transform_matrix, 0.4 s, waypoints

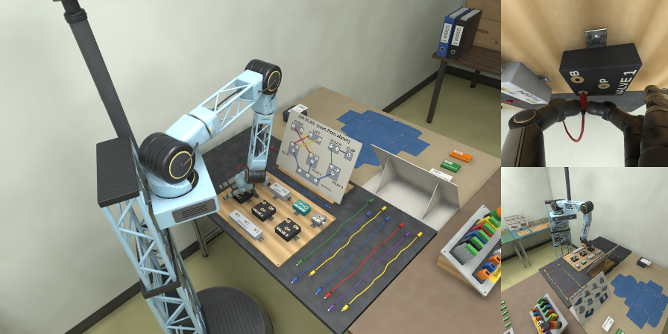R 363 421 68, -12 66 -74, -98 -18 0, 6, tips 0 -17 158, 30 109 169, 0 12 159, -30 109 170. Camera 100 -960 1393, 17 74 -66, 94 -32 -11
matrix: 0.128 -0.984 -0.121 0.363 -0.728 -0.176 0.663 0.421 -0.674 0.004 -0.739 0.068; gripper: 0.006; thumb: 0.000 -0.017 0.158; index: 0.030 0.109 0.169; middle: 0.000 0.012 0.159; ring: -0.030 0.109 0.170

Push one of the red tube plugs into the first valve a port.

matrix: 0.127 -0.984 -0.123 0.362 -0.728 -0.176 0.662 0.420 -0.674 0.005 -0.739 0.061; gripper: 0.000; thumb: 0.000 -0.005 0.151; index: 0.030 0.101 0.175; middle: 0.000 -0.007 0.148; ring: -0.030 0.105 0.172
